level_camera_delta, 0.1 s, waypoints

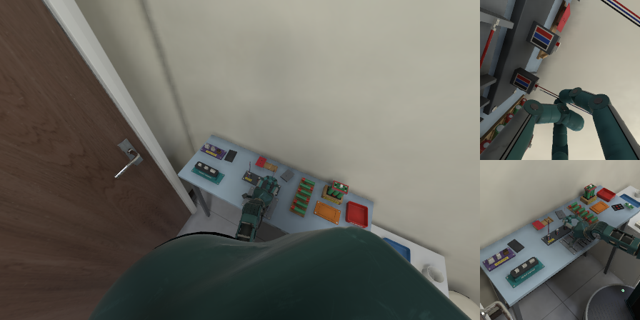R 152 746 406, 48 13 87, 7 -99 11, 9, tips 0 22 118, 7 4 150, -8 4 151. Base. Head -35 55. Camera 824, 0 82 57, 100 0 0

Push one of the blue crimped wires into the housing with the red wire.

R499500499503500499491t500500501i496498498m504498498 B500500500 E503500
